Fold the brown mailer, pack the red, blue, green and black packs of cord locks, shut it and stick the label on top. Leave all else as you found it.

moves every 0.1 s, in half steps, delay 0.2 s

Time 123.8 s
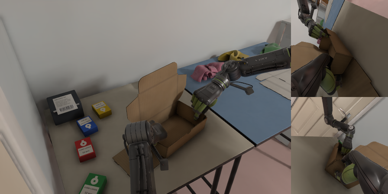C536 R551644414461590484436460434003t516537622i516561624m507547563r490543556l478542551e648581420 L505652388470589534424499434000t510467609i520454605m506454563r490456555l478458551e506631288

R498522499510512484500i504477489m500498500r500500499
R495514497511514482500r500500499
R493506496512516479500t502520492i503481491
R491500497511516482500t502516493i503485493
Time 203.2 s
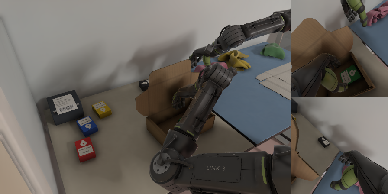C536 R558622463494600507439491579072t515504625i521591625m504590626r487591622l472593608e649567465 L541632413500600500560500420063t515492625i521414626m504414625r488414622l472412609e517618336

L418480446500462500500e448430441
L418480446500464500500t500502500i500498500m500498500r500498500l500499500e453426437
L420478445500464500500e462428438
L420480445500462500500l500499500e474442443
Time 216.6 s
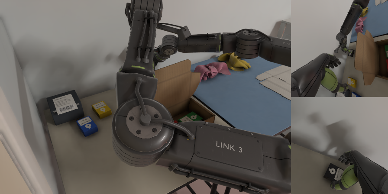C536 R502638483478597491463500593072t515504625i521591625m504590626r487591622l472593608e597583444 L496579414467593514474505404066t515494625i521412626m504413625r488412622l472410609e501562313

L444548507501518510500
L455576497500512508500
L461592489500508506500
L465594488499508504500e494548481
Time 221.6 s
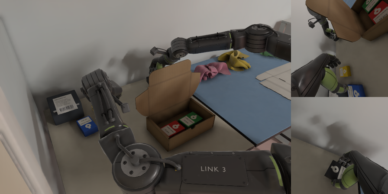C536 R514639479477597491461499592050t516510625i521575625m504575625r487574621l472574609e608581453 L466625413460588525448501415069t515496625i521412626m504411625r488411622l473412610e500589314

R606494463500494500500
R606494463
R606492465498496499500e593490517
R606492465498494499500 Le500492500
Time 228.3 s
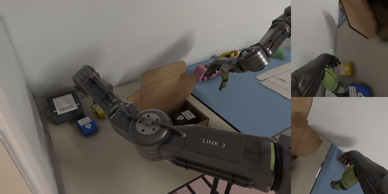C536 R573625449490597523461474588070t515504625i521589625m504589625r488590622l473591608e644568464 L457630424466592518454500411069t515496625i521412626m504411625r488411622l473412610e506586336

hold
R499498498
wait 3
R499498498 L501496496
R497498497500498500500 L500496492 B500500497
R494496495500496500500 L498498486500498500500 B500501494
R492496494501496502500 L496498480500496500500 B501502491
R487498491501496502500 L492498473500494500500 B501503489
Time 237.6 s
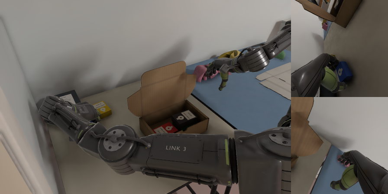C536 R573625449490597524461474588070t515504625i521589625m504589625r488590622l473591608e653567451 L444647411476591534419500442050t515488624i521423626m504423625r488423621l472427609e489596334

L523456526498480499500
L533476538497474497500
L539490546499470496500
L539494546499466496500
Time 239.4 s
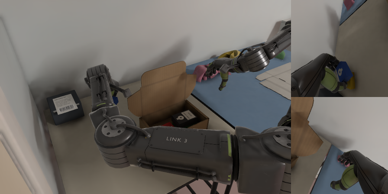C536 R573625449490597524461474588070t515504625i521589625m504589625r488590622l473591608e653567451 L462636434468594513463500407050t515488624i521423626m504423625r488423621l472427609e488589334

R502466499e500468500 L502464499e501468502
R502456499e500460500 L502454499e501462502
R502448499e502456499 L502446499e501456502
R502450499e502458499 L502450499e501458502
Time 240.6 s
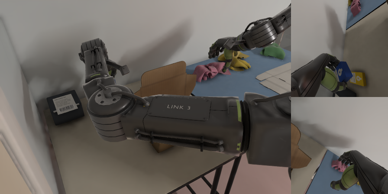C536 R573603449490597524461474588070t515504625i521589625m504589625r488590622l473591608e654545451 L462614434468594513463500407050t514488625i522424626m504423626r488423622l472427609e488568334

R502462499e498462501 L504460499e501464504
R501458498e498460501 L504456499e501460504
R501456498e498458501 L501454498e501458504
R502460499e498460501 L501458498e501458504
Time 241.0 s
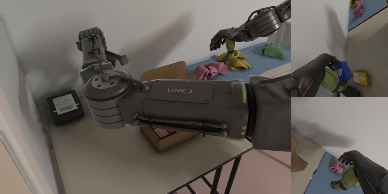C536 R573595449490597524461474588070t515504625i521589625m504589625r488590622l473591608e654537451 L462606434468594513463500407050t514488625i521424626m504423625r488423622l472427609e488559334

R502470499e498466501 L501470498e501464504
R504484499e498480501 L502482499e501480504
Lt501486499r500502499
hold
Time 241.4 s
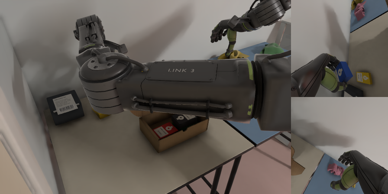C536 R573587449490597524461474588070t515504625i521589625m504589625r488590622l473591608e653528451 L462598434468594513463500407050t514488625i521424626m504423625r488423622l472427609e488551334

hold
L504494499
hold
B496501503
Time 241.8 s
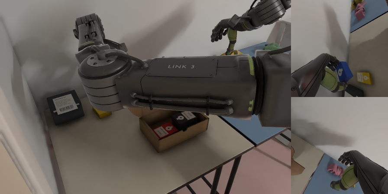C536 R573586449490597524461474588070t515504625i521589625m504589625r488590622l473591608e653528451 L462597434468594513463500407050t515488625i521424626m504423625r488424621l472427609e488550334

B486502511
B472504522
B458506533
R506490486 B447507541
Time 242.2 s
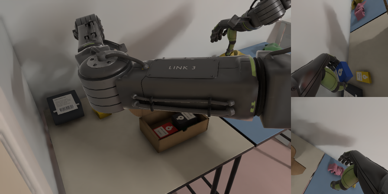C536 R572587447490597523459475588070t515504625i521589625m504589625r488590622l473591608e653527450 L462598432468594512464500407050t515488625i521424626m504423625r488424621l472427609e489550330

B441507545
B441507545
B446506542
B455505536
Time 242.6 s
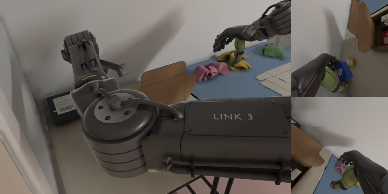C536 R570586421487597523450474582070t515504625i521589625m504589625r488590622l473591608e649527435 L462597393467594509475501403050t515488625i521424626m504423625r488424621l472427609e499550296

B467504526
B481503515
hold
hold
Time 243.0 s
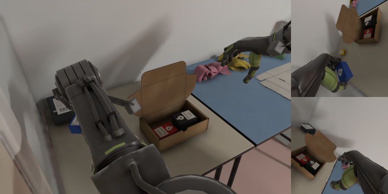C536 R570586398484597521441474577070t515504625i521589625m504589625r488590622l473591608e648528420 L467597358466594506485501401050t515489625i521424626m504423625r488424621l472427609e514550268

hold
hold
hold
hold
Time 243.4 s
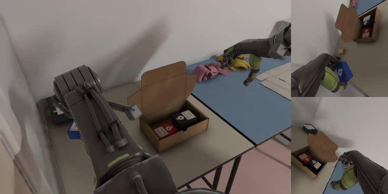C536 R569587398485597520440474576070t515504625i521589625m504589625r488590622l473591608e647528419 L466598357466594505486500401050t515488625i521424626m504423625r488424621l472427609e515550266

hold
hold
hold
hold
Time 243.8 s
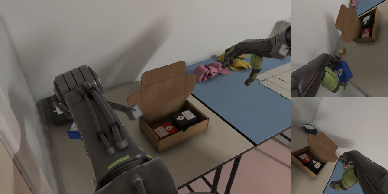C536 R570586396484597521440474576070t515504625i521589625m504589625r488590622l473591608e647527419 L466597356466594505487500401050t515489625i521424626m504423625r488424621l472427609e515550265

R502500506499500502500 L517502509501496502500
R498504515497502505500t500504500i500496500m500496500r500496500l500497501 L534510521501490502500
R495510531495504506500i500498500m500499500 L554522538499482502500
R491514540496504507500i500496500m500496500r500496500l500495501 L569532554499476502500
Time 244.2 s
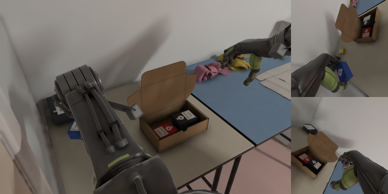C536 R570586397484597520441474576070t515504625i521589625m504589625r488590622l473591608e648528419 L467598357466594505488501401050t515489625i521424626m504423625r488424621l472427609e515550265

R491514547494504508500t499500500i500499500m500499500r500497500l500496500 L580536563499474504500
R491516547494504508500t500504500i500497500m500498500r500495500l500495500 L582536563499472504500
R491514545495504510500i500495500m500495500 L581536561499472504500
R490516543493504511500t500504500r500495500l500496500e518514505 L581538561499472502500e517520570
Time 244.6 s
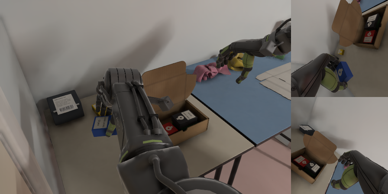C536 R567589405480596517444474579063t515508625i521586625m504586625r488585622l473586610e652531420 L480604367464593498503499400050t515488625i521424626m504423625r488424621l472427609e516551270

R488514543493504511500t500504500i500495500m500495500r500496500 L581538561501472502500e524524578
R488514543494504508500t500504500i500495500m500495500r500495500l500497500 L580538561501472504500e532528584
R488516543494504508500t500504500i500495500m500495500r500496500l500497500 L573542559499474504500e540528590
R488516543495504510500t500504500i500495500m500495500r500495500l500497500 L564542560499476502500t501485498r501500500
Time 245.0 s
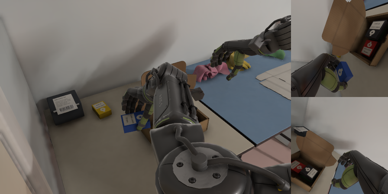C536 R564593415474596513448475582053t515512625i521580625m504581625r488579622l473581610e657534422 L498613380463592490523499403050t515488625i521424626m504423625r488424621l472427609e519556285

R488516543495504510500t500504500i500495500m500495500l500497500 L557544558499478502500
R488516541494504508500t500505500i500495500m500495500r500495500l500497500 L552546555501482502500
R488514541494504508500t500505500i500495500m500495500l499497500 L542542548501484504500
R488514541495506510500t500506500i500495500m500495500r500495500l499496500 L533532538501488502500
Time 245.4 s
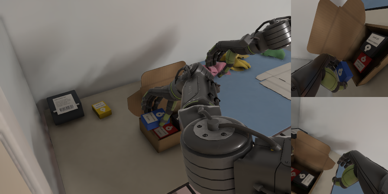C536 R562597424468594510452475584042t515517625i521574625m504574625r488573622l473577610e660538422 L512622393463591482541499409050t515488624i521424626m504423625r488423621l472427609e529562303

R488514541495506510500t500505500i500495500m500495500r500495500l500496500 L521518521501492502500
R488514537494504508500t500505500i500496500m500496500l500495500e496512499 L509506508
R490510528496502507500t500502500i500499500m500499500l500495500e496504499
R493506517497502505500t500505499i500497500m500499500
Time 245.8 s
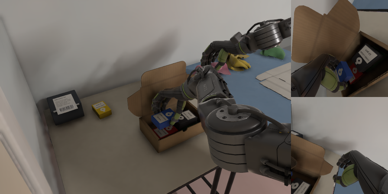C536 R559601434462592507457476587029t515524625i521568626m504568625r488568622l472573609e661542422 L520630401463591479549500413050t515488624i521424626m504423625r488423621l472427609e540567315

R498502507t500501500i500499500
Rt500505499i500497499m500498499
Rt499500500i500501500m500499500
R499496498
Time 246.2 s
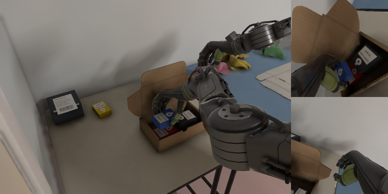C536 R557603439459591505459477588022t516528624i521564626m504566625r488566622l472568610e660543422 L520630402463591479549500413050t515488624i521424626m504423625r488423621l472427609e541567315

hold
hold
hold
R501496496 L499498496
L498498494
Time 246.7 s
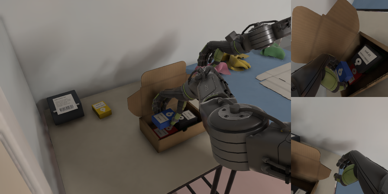C536 R557603439459591505459477588022t515528624i521565625m504565625r488566622l472568610e660543422 L520630402463591479549500413050t515488624i521424626m504423625r488423621l472427609e541567315

R501496496
hold
hold
hold
L501510496
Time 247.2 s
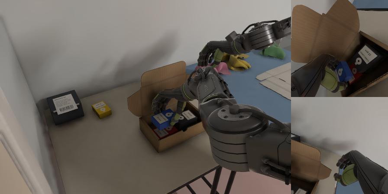C536 R557603439459591505459477588022t515528624i521565625m504565625r488566622l472568610e660543422 L519630401463591479549500413050t515488624i521424626m504423625r488423621l472427609e541567315

L501526496
L501540496
L501544498
L501536498
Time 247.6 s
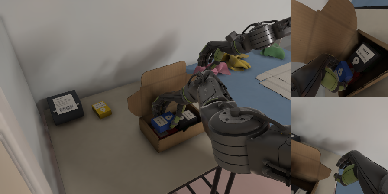C536 R557603439459591505459477588022t515528624i521565625m504565625r488566622l472568610e660543422 L519636401463591479549500413050t515488624i521424626m504423625r488423621l472427609e543570315

L501520498t500489499i500506499m500504499
L501506498t500496500i500502500m500501500
Lt500501500i500499500m500499500r500499500l500499500
L501500496t500503500i500497500m500497500r500497500l500496500
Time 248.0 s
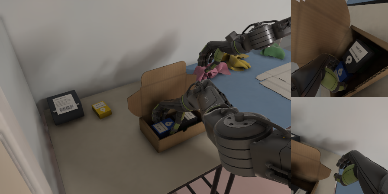C536 R557603439459591505459477588022t515528624i521565625m504565625r488566622l472568610e660543422 L519641401463590479549500413050t515488624i521423626m504423625r488423621l472427609e545572316

Lt500505500i500495500m500495500r500494500l500494500
Lt500506500i500490500m500492500r500492500l501488500
Lt500502500i500493500m500494500
Lt500499500i500497499r499497500
Ll500498500
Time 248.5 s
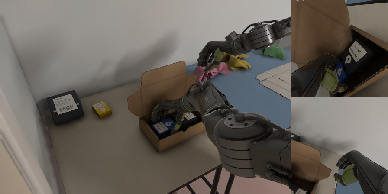C536 R557603439459591505459477588022t515528624i521565625m504565625r488566622l472568610e660543422 L519642401463591479549500413062t515494624i521417626m504417625r488417621l472419609e545573316

Ll499498500
Lt500499500
Ll500499500
hold
R497498497 L501494498
R484498495 L501482498
R470496492 L501464496
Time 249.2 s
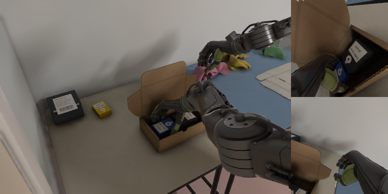C536 R557603439459591505459477588022t515528624i521565625m504565625r488566622l472568610e660543422 L519641401463591479549500413064t515493624i521414625m504414625r487414621l472411609e545573316

R459496490 L502442485505500494500e462472478
R459496490 L503426470510500491500t500495500i500505500m500505500r500504500l500505500e440466456
R472498492 L505418455516500485500i500504500m500501500e431470431
R488496495 L506418444523500480500i500505500m500504500r500504500e432478414
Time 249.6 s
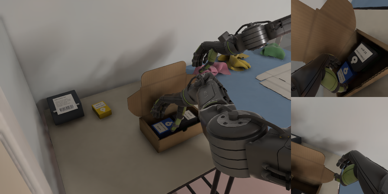C536 R550603438459591505459477588022t515528624i521565625m504565625r488566622l472568610e655543421 L520633400465592481549501413063t515492624i521414625m504414625r487414621l473412609e541569314

L489420449526500477500t500496500i500505500m500505500r500504500l500504500e439476412
L470424463526502475500t500496500i500505500r500505500l500504500e454478424
R502498499 L449426482526502475500t500496500i500505500m500505500r500505500l500504500
L434426497526500475500t500496500i500505500m500505500r500505500l500504500
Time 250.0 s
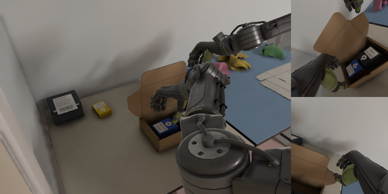C536 R547603437459591505459477588022t515528624i521565625m504565625r488566622l472568610e651543421 L519616390479598497550508414051t515487624i521421625m504420625r487420621l473418609e526564297

L428434503526500475500t500496500m500505500r500505500l500504500
L430444509526500477500t500496500i500504500m500505500r500505500l500504500
L435466520525500480500t500496500i500504500m500504500r500505500l500504500
L441490533523500480500t500490500m500504500r500505500l500504500
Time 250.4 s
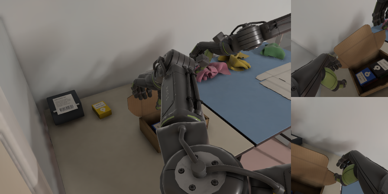C536 R547603438459591505459477588022t515528624i521565625m504565625r488566622l472568610e651543421 L506602391497599516551515415040t515482624i521427625m504426625r487426621l473424609e520560285

L448510543521500481500t500495500i500504500m500504500r500505500l500504500
L455518545520500483500t500495500m500504501l500505500
L467516535515500489500t500497500i500504501m500504501l500504500
L478512524510500493500t500497499i499500500m500501500
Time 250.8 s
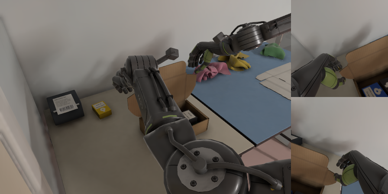C536 R547603438459591505459477588022t515528624i521565625m504565625r488566622l472568610e651543421 L494601400512594532554521418028t515474625i521431625m504431625r487433621l473429609e522561289

L490506509505500496500t500490498i500504499m500503499
L500500500t499500500i500501500m500501500
Lt500502501
Lt500504501
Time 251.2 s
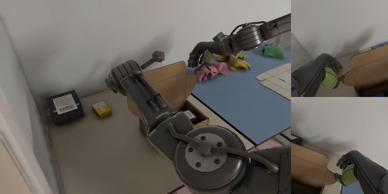C536 R547603438459591505459477588022t515528624i521565625m504565625r488566622l472568610e651543421 L489603405517591538555523420018t515468623i521435625m504435625r488434621l473432609e526563297

hold
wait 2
R502498499 L506498498
hold
hold
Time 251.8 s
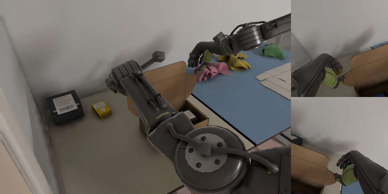C536 R547603438459591505459477588022t515528624i521565625m504565625r488566622l472568610e651543421 L489603405517591538555523420022t515471624i521434626m504435626r488434621l473432609e526563297

hold
R499506496 L504504499
R496516495 L508514500
R493528492 L511528503
R491536490500502500500 L514536506
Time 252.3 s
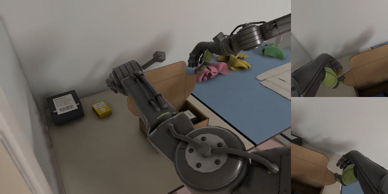C536 R547604438459591505459477588022t515528624i521565625m504565625r488566622l472568610e651544421 L490604405517591538555523420022t515471624i521434626m504435626r488434621l473432609e526563297

R491534490498508501500 L514534506498494499500
R491526492494514500500t500503500i500497500m500497500r500497500l500497500e470512490 L513526502494488495500t500499500i500501500m500501500r500503500l500503500
R496512493491522497500t501505499i500497499m500498499 L510512499494478494500t500494499i500503499m500502499e499488509
R500502494488530495500t500504500i500496500m500496500r500496500l500496500 L508502498491470490500t500495500i500505500m500505500r500504500l500505500e499482511
